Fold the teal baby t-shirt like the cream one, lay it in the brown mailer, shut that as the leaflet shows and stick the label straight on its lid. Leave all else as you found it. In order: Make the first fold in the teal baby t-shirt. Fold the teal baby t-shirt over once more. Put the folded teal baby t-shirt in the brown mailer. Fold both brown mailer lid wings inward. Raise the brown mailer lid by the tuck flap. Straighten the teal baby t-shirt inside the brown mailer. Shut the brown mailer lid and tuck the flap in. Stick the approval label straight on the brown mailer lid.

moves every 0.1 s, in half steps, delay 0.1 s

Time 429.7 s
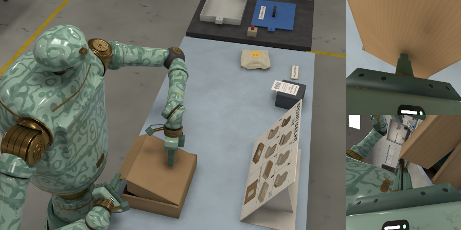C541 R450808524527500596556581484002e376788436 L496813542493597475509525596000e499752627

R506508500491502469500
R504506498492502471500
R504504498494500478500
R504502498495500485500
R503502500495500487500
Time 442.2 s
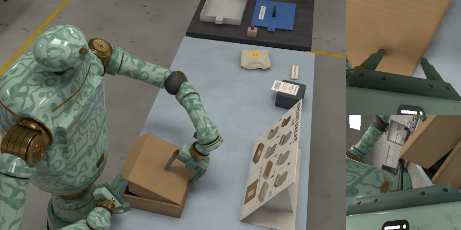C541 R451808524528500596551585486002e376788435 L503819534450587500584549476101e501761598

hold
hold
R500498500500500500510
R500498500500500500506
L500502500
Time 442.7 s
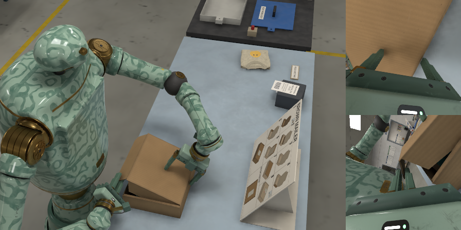C541 R451808524528499596551585486008e376788435 L503819533450586500584549475101e501761598

R499500499
R499500499500500500508
hold
R500500497
R498500493496500502500 L499498501
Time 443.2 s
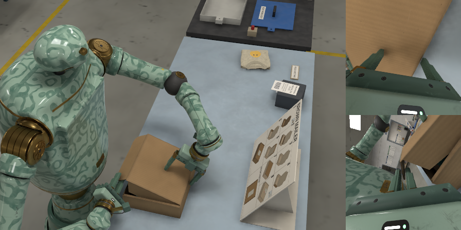C541 R451808523528499596551585486014e376788435 L503819533450587500584548475100e501761598

R497500486493502504500
R496500477490504507500
R495500470486504509500
R495500465483504512500
R493500463483506512500
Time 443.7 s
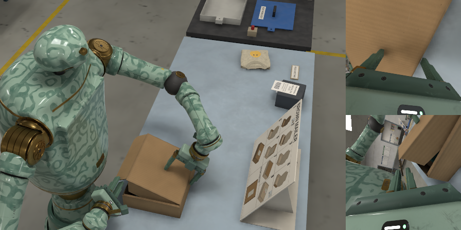C541 R450808517530512595545586475014e375781428 L503819533450587500584548475100e501761599

R493502466483506512500
R495500470485504510500 L500498500
R498500476489504509500
R498500484492502506500
R498500493
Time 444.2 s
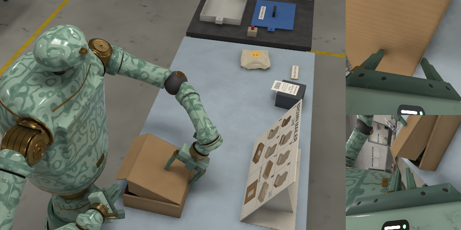C541 R449808509532526591536586463014e375772421 L503819533450587500584548475100e501761599

hold
hold
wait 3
L503500500 B499500500
L508500497 B496500500
L513500495 B493500500
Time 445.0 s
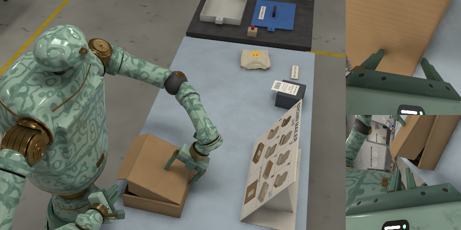C541 R449808509532526591536586463014e374772421 L504819533450587500584548475100e501760598

L515500495 B490500500
L520500494 B488500500
L524500492 B487500500
L525500491 B486500499
L525500491 B485500499
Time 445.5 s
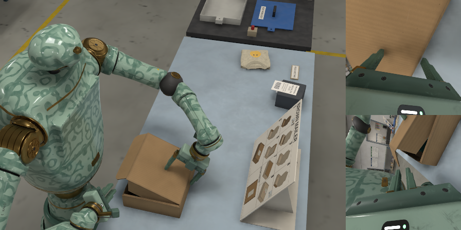C541 R444808511532526591536586463014e368772423 L504819533450587500584548475100e495759595

L527500489 B485500500
L527500492 B486500500
L524502492 B487500500
L520502494 B488500500
L515500495 B490500500
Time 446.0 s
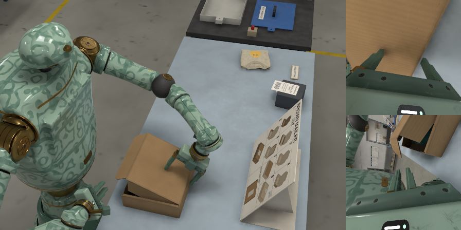C541 R436808513532526591536586463014e361772425 L503819533450587500584548475100e488758590

L511500497 B493500499
L508500497
hold
hold
hold
